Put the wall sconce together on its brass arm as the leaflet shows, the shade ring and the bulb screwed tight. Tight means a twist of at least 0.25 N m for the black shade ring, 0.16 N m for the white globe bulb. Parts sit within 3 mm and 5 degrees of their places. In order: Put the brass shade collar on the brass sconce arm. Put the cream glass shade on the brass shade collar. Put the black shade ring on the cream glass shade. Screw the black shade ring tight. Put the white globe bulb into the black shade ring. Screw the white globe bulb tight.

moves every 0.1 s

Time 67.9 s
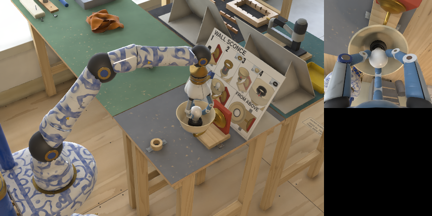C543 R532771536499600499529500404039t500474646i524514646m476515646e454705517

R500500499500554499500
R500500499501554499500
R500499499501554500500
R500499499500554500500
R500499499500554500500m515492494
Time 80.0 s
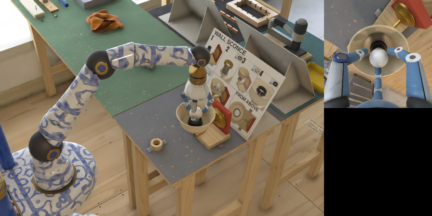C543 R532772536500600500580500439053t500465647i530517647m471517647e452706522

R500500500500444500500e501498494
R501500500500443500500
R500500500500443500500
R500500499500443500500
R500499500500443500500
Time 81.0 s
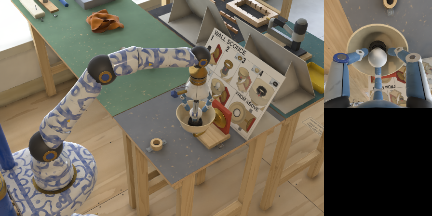C543 R532772536500600500503500600053t500465647i530517647m471517647e455704512

R500500500500443500500
R500500500500443500500
R501500500500443500500
R500499500500444500500e502500495
R500500500500443500500
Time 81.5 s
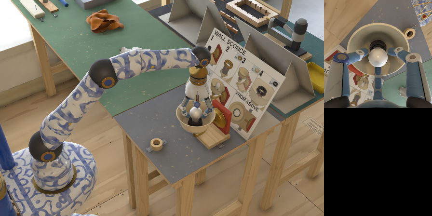C543 R532772536500600500418500557053t500465647i530517647m471517647e456704508

R500500500500448500500
R500500499500462500500
R500500500500474500500
R500501500500478500500
R500502500500479500500e505502488
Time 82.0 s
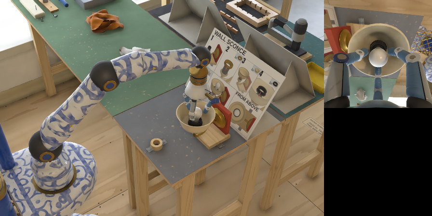C543 R532772536500600500401500484053t500465647i530517647m471517647e458704505

R499502500500480501500e513506472
R500501499500483500500e516510468
R501499499501488499500e513510474
R500499501501493500500
R500499501
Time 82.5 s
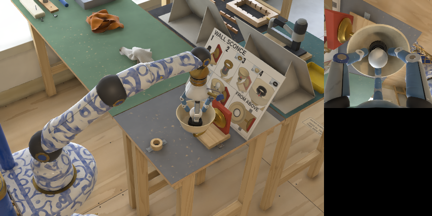C543 R532772536500600500412500453053t500465647i530517647m470517647e463708493

hold
hold
R500500500500501500500t500502500i498499500m501499500
Rt500505500i495498500m504497500
R500499500500502500500t500506500i495498500
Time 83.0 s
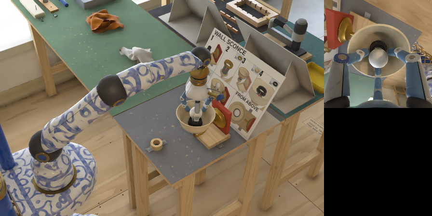C543 R532772536500600500411500454050t500468647i529516647m472517647e464708493

R500499500500502500500t500505500i495498500m504498500
R500500500500504500500t500505500i495497500m504498500
R499500500500509500500t500501500i499500500m504498500
R499500500500520500500m501499500
R500500500500532500500t500506498i491496497m506496498
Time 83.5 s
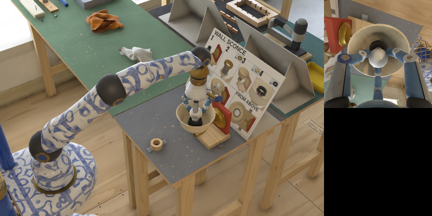C543 R532772536500600500405500470042t500471647i527515647m476514647e463708494

R500500500500543500500t500511496i486493495m510494496e498498503
R500500500500550500500t500513495i483492493m513492494
R500500500500553500500t500513495i482492492m514491493
R499499501500554500500t500514495i481491492m516490493
R499499501500554500500m515490493
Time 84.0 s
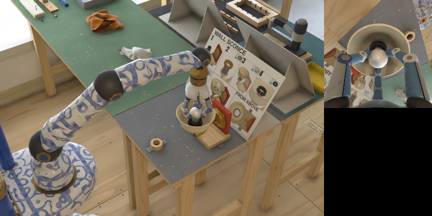C543 R532772536500600500420500560039t500473646i525513647m477514646e461706497

R500499501500553500500
R500499501500553500500
R500499501500554500500
R500499501500554500500
R500499501500554500500
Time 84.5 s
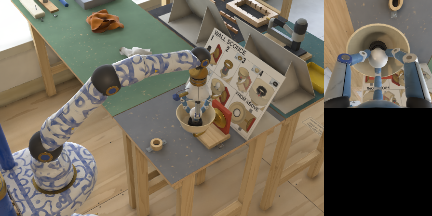C543 R532772536500600500510500599039t500473647i525513647m476513646e459705502

R500499501500554500500
R500499501500553500500
R500499501500553500500
R500499501500554499500
R500499501500554499500
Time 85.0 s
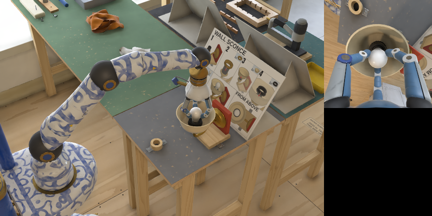C543 R532773536500600499591500542039t500473647i524513647m476513646e457704506

R500499500500554500500
R500499500501554500500
R500499500500554499500
R500499500500554499500i484491493m517491493
R500499501500554500500
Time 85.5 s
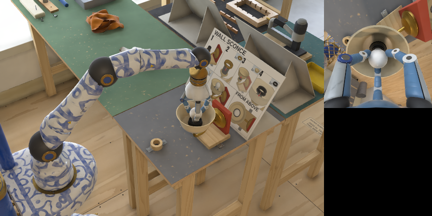C543 R532773536500600500582500443039t500473647i524514647m476513646e455704511

R500499500500553500500
R500499500500553500500
R500499500500554499500
R500499500500552499500
R499499500500543500500
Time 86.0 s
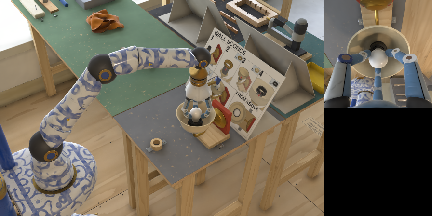C543 R532773536500600500494500400039t500474646i524514647m476514646e454705515

R499499500500533500500e500500502
R499499500500529500500
R499499500500528500500
R500499501500528500500t500511496i484493494m513491494
R500499501500529500500t500512495i481493493m514489493
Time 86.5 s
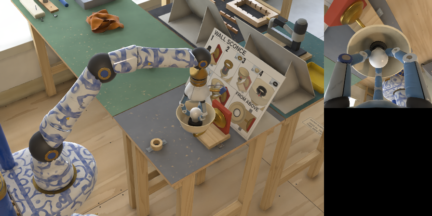C543 R532773536499600500444500417039t500474646i526513647m478515646e454705517

R500499500500529500500t500512495i479494492m514487492
R499499500500527500500i478495492m513485492
R499499500500520500500i478497492
R500500500500493500500
Ri477499491m511483492
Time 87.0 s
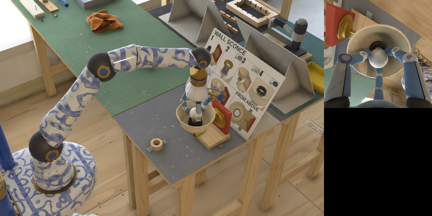C543 R533773536500600500419500442039t500474646i526512647m478516646e453706519

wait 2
R499499501
Rt500508497i487496496m510491496
Rt500502499i497499499m502498499
R499498501t500499500i501500500m499500500
R499497501t500499500i501501500m499500500
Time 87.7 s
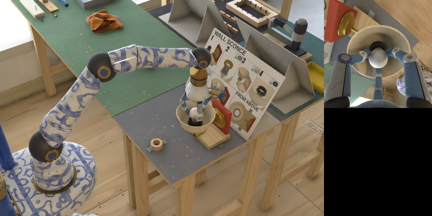C543 R533773536500600500421500439041t500473646i526513647m476516646e454706518

R499494501t500498500i501501500m498500500
R499487500t500498500i501502500m498501500
R500478499501497498500t500492500i504504499m494503500
R500467499502491494500t500487500i509507499m489505500
R498461499502484491500t500483500i513508500m485507500
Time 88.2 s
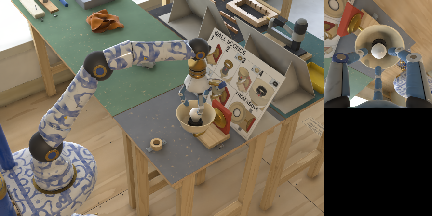C543 R533761536506600503427506431060t500462647i533519646m468520647e451703517

R497462499502479487500t500482500i515509500m484509500
R497467499502477484500t500482500i516509500m483509500
R495472498501477482500t500483500i515509500m485509500
R492475497500478480500t500489500m490505500
R490477496499480479500
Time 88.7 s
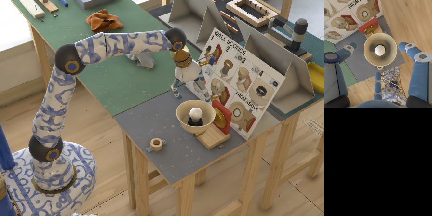C543 R530744535535593513468525409108t500438647i554531647m446531647e432690507

R489479496498482478500
R488482496498483477500
R487483495497484476500
R487484495496486477500
R489487496496489481500
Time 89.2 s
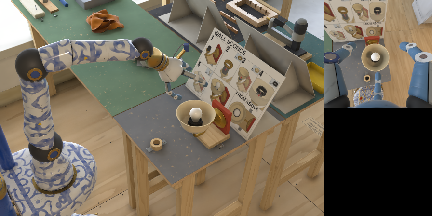C543 R525734533566571523509524403110t500437647i555531647m446531647e409682491

R493492497497493487500
R496495498498496492500
R498497500499498496500
R499499500
hold
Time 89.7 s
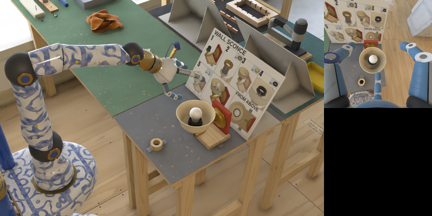C543 R523732533572564526517520403110t500437647i555531647m446531647e403682486

hold
hold
hold
hold
hold
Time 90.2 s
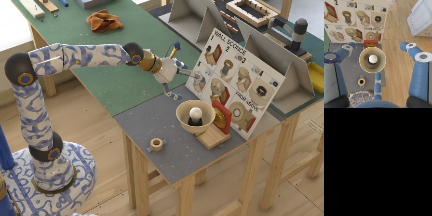C543 R523732533572564526517520403110t500437647i555531647m446531647e403682486

hold
hold
hold
hold
hold
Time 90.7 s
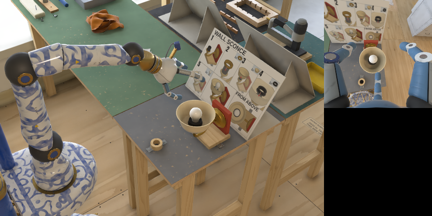C543 R523732533572564526517520403110t500437647i555531647m446531647e403682486

done
